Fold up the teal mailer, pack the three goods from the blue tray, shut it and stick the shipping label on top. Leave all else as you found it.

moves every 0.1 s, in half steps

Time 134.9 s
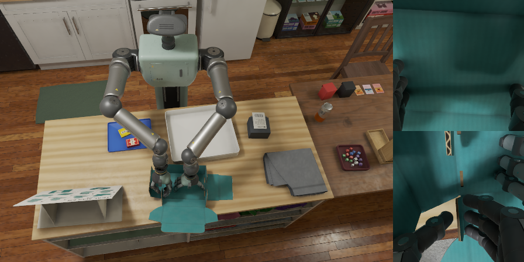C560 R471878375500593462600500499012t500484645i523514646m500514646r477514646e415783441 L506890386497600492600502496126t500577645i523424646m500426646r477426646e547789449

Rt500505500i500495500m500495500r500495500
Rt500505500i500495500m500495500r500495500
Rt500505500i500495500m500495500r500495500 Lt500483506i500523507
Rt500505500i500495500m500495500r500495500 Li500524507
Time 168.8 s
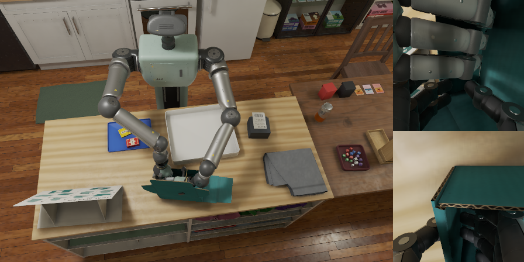C560 R471888393501598480600497492004t500486644i523509644m500508644r477506643e413783441 L476878379422563501562578488015t500517645i523469649m500484647r477484647e555812451

R503508500501498502500t500516493i500492497m500493497r500495498 L505534504i500519496
R503508500 L503526505i500525495
Li500530493
R503508500 Li500533492
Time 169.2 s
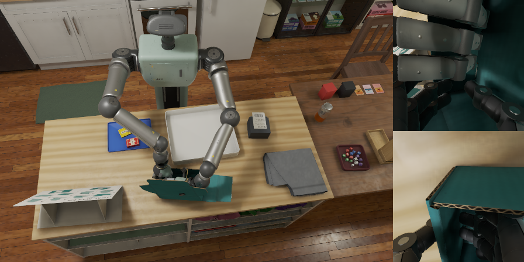C560 R471888393501598481600498492004t500485644i523509644m500507644r477506643e414783441 L476879379421562501561578488016t500517645i523464650m500484647r477484647e555813451

Rt500518492r500497499 Li500536491
L503512505i500539489
R503508500502500499500 L505504504i500542487
R503508500500500497500 L505498504i500544484
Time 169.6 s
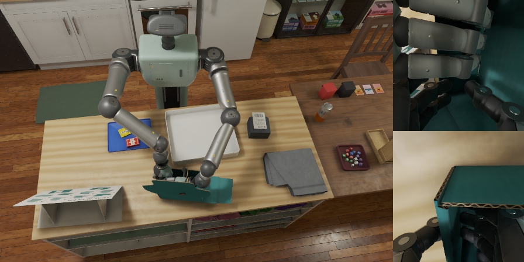C560 R471888393502598481600497492004t500486644i523509644m500508644r477507644e414783441 L477877379421562501561578489016t500517645i523473649m500484647r477484647e555813451

R500506500 L503496505i500542483
R498506501500500497500t500515493r500493497 L499496506i500538483
R496506501500500497500 L496496505i500533484
L498492504
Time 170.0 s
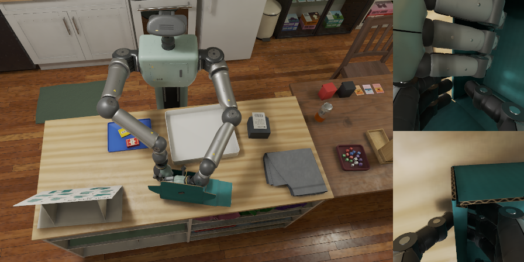C560 R472888393504598481600494492004t500488643i523510645m500510644r477509644e412783441 L475874380422563501562577489015t500517645i523491645m500485647r477484647e557811451

R496506501500500500500t500513495i500490496m500490496r500491496 L502490503
L504492502i500521488
Li500489506
Li500479512
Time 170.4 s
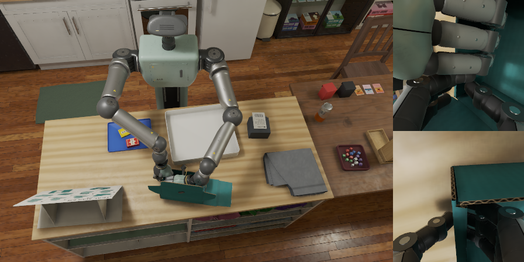C560 R472888393504598481600494493004t500488643i523510645m500509644r477509644e411783441 L476873380423564501563576488015t500517645i523506637m500485647r477484647e557810451

Li500479511
Li500483506
Lt500504500i500487503m500496500r500497500
hold
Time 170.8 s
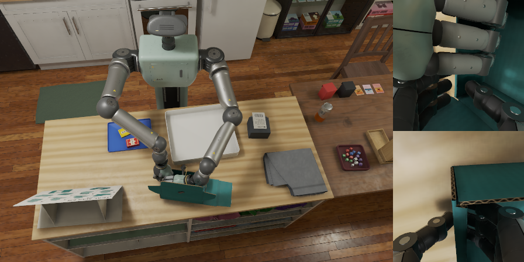C560 R472888393504598481600494493004t500488643i523510645m500509644r477509644e411783441 L476873380423564501563576488018t500519645i523485646m500483647r477483647e557809451

L497500502502500499500t500503500i500495501m500497500
L494500502503500500500
L494498502503500500500
L495498503
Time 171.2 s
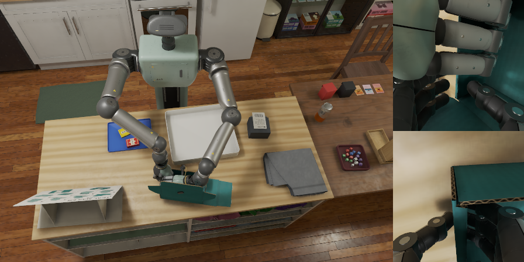C560 R472888393504598481600494493004t500488643i523510645m500509644r477509644e411783441 L475873380423564502563577489022t500521645i523482647m500481647r477481647e556809451

L495498503502500499500
L495500503
L497506502
L500516503
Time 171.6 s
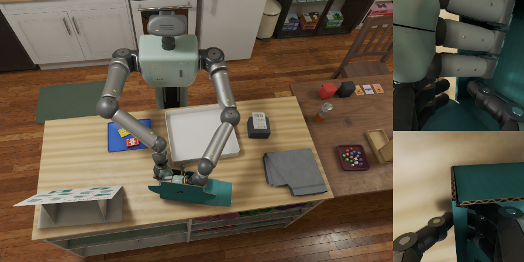C560 R472888393504598481600494493004t500488643i523510645m500509644r477509644e411783441 L474874380423564502564576490022t500521645i523481647m500481647r477481647e555809450

L502520503
L507520503
L506512501
hold
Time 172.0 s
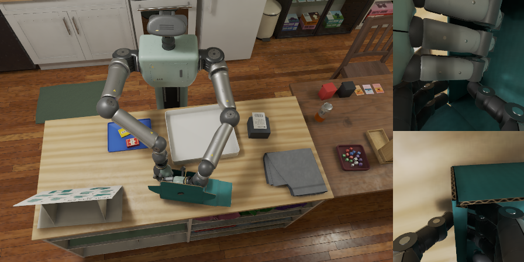C560 R472888393504598480600494493004t500488643i523510645m500509644r477509644e411783441 L475876380423564502563577490024t500521645i523479647m500479647r477480647e554811450

hold
Rt500515494i500489495m500489495r500490496 L505508504i500503499m500502499
Rt500517492r500489495 L510514503i500504499m500503499
R496506501500500503500i500488494m500488494 L513520501i500505499
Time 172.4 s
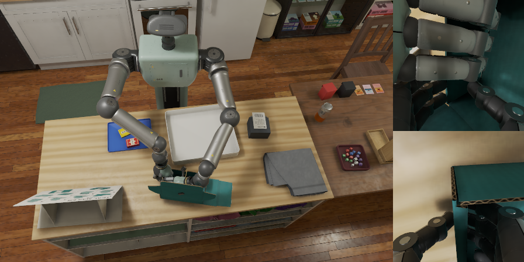C560 R472888393504598480600494493004t500488643i523510645m500509644r477509644e411783441 L476877380423563502563577489026t500521645i523476647m500477647r477478647e554811451

R496508501501500504500 L516526501i500507499m500505499r500503499
R496510501502500506500 L517532503i500510498m500508499r500505499
R496510501502500506500 L517536503i500513497m500510498r500508498
L516534501i500516496m500514497r500511497
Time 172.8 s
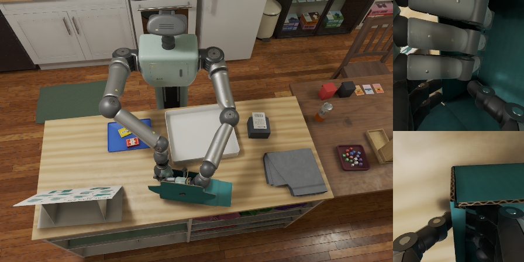C560 R472888393501598480600497493004t500488643i523510645m500509644r477509644e414783441 L477878379422562502561578489032t500521645i523470648m500471648r477472648e554812451

Li500520496m500517496r500513497
Li500522495m500519496r500516497
Li500524494m500521495r500517496
R496512501 L512532504i500526493m500523494r500519495
R496514501501500504500 L517540503i500528492m500524493r500520494
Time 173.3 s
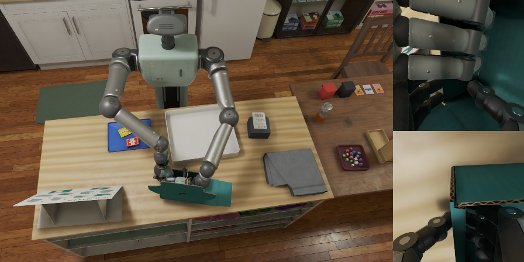C560 R472888393501598480600497493004t500488643i523510644m500509644r477509644e414783441 L477878379421561502561578488030t500521645i523471648m500473648r477474648e553812451

R496516501502500506500 L521550502i500529492m500525493r500520494
R496518501502500506500 L526558501i500530491m500526492r500521494
R496520501502500506500 L528564502i500532490m500527491r500522493
L528566502i500534489m500529491r500524493
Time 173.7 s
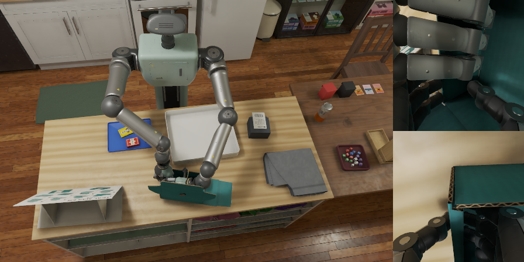C560 R472888393498598480600500493004t500488643i523510644m500509644r477508644e417784441 L477878379420560503559580487031t500521645i523470648m500472648r477474648e552813450

Li500536488m500531490r500525492
Li500538487m500533489r500527492
Li500540485m500534488r500528491
Rt500520489i500491497m500492497r500492497 L526560501i500541484m500535487r500529490
R496516501503500500500 L520548503i500543483m500537486r500530490
R496514501503500498500 L512532504t500502500i500542483m500536486r500529490
